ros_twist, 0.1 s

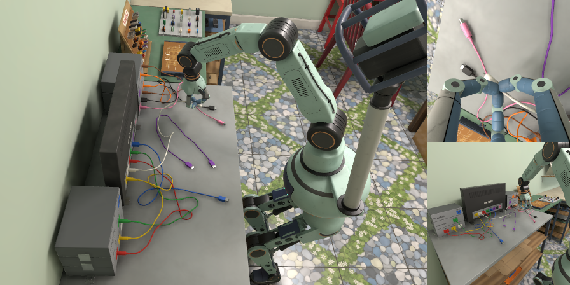R 414 -251 82, -14 -8 -99, 99 2 -15, 1, tips 0 -7 130, 9 3 133, -9 3 133. Base. Camera 481 931 1123, -9 -68 -73, -100 4 9

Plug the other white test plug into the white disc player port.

twist: {linear: {x: 0.011, y: 0.166, z: 0.010}, angular: {x: 0.13, y: -0.31, z: -0.68}}
gripper: {position: 0.000}
thumb: {thumb_x: 0.000, thumb_y: 0.000, thumb_z: 0.000}
index: {index_x: 0.000, index_y: 0.000, index_z: 0.000}
middle: {middle_x: 0.000, middle_y: 0.000, middle_z: 0.000}
cmd_vel: {linear: {x: 0.000, y: 0.000}, angular: {z: 0.00}}
